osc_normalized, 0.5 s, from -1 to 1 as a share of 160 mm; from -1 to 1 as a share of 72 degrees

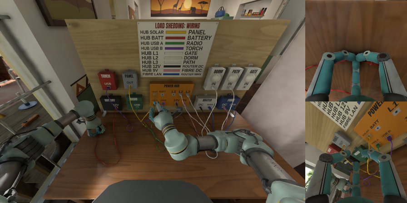R 542 -16 258, 95 31 0, 5 -16 -99, 32, tips 0 -24 146, 21 12 147, -20 12 146. L 562 384 1, 0 0 -100, 86 50 0, 1, tips 0 8 133, 8 -4 133, -7 -5 133. Base. Head 0 36. Camera 113 2 607, 81 0 -59, 0 -100 0

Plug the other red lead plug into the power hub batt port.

[0.003, -0.002, -0.001, 0.000, 0.000, 0.000, 0.55, 0.000, 0.000, 0.000, 0.000, 0.000, 0.000, 0.000, 0.000, 0.000, -0.004, -0.001, -0.001, 0.002, -0.003, -0.006, 0.57, 0.000, 0.086, 0.015, 0.081, -0.047, 0.017, -0.080, -0.049, 0.022, 0.000, 0.000, 0.000, 0.000, 0.000]
